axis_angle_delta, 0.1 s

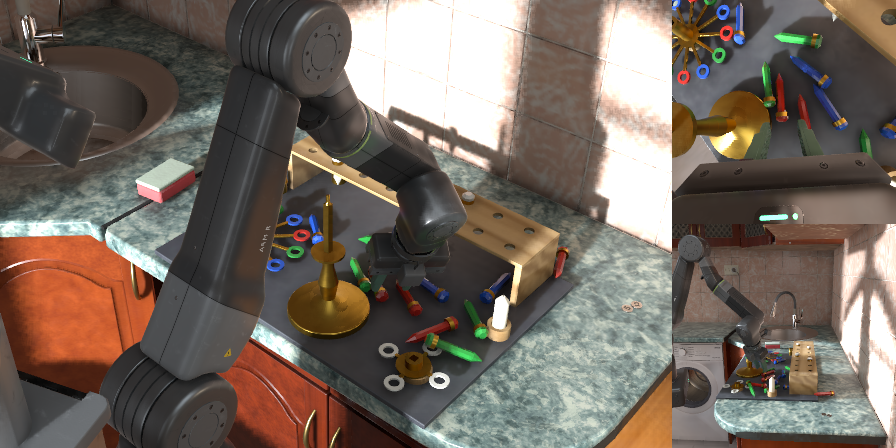R 505 -117 65, 28 33 -90, 55 -82 -13, 38. Base. Camera -538 -454 996, 74 30 -60, 38 -92 0

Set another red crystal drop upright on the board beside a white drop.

position: 0.0 0.3 -0.7; rotation: 0.74 -0.61 -0.27 2.0
base: 0.0 0.0 0.0
